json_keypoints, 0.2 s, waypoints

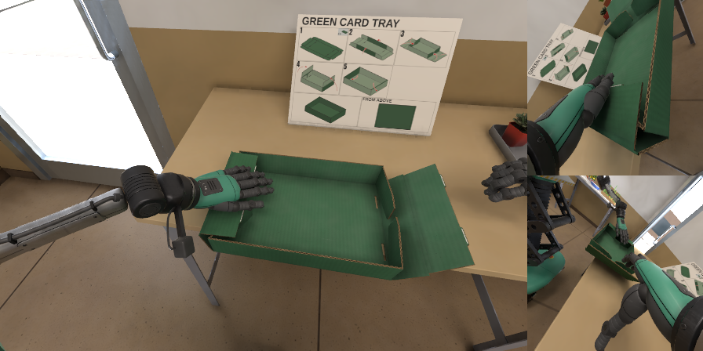R 456 -384 910, 0 26 -96, 0 96 26, 96, tips 15 -36 107, 21 129 107, 4 126 110, -13 127 107, -31 121 87. L 441 154 813, 25 1 -97, -61 78 -15, 29, tips 52 -105 74, 27 -144 97, 4 -153 102, -17 -145 97, -40 -123 84. Base. Head 10 40. Camera 142 14 1281, 66 14 -74, 18 -98 -3
{"right": {"points": [456.2, -415.2, 1026.1, 455.8, -439.6, 895.1, 455.9, -327.7, 925.5], "thumb": [14.6, -35.9, 107.0], "index": [20.9, 129.1, 106.9], "middle": [4.3, 126.4, 110.0], "ring": [-12.9, 127.0, 107.2], "little": [-30.8, 121.3, 87.4]}, "left": {"points": [410.9, 152.6, 929.3, 426.2, 173.0, 809.6, 455.6, 135.1, 816.7], "thumb": [51.9, -104.9, 73.9], "index": [26.8, -143.6, 96.8], "middle": [4.2, -153.4, 102.0], "ring": [-17.0, -145.3, 96.9], "little": [-40.0, -123.4, 83.9]}, "base": [0.0, 0.0, 0.000], "head": [0.179, 0.700]}

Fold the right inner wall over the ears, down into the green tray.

{"right": {"points": [457.5, -413.4, 1021.9, 456.6, -438.5, 891.0, 456.9, -326.4, 920.9], "thumb": [14.6, -31.9, 111.0], "index": [20.9, 125.1, 110.9], "middle": [4.3, 124.4, 114.0], "ring": [-12.9, 123.0, 111.2], "little": [-29.8, 121.3, 88.4]}, "left": {"points": [407.9, 155.8, 918.3, 422.5, 178.7, 798.5, 454.1, 136.7, 806.1], "thumb": [59.8, -100.0, 76.8], "index": [26.4, -143.1, 96.7], "middle": [3.9, -153.0, 102.2], "ring": [-17.7, -145.1, 97.2], "little": [-40.2, -122.5, 85.2]}, "base": [-0.6, 0.1, 0.000], "head": [0.168, 0.683]}
